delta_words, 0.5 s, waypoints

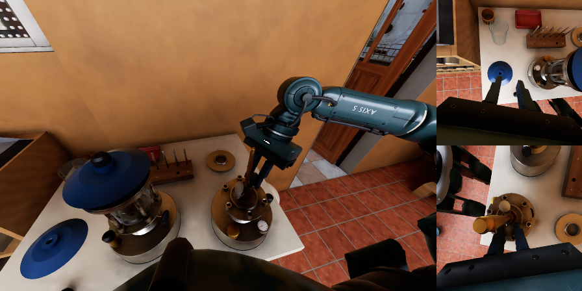R 89 297 230, -29 94 -20, -59 -1 80, 20. L -436 200 110, 2 91 42, 100 -1 -3, 32. Base. Camera 489, 0 64 77, 100 0 0

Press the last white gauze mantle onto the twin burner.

R up 9 near 1 tipaway 0 close 19 L away 1 tipaway 0 B500500500
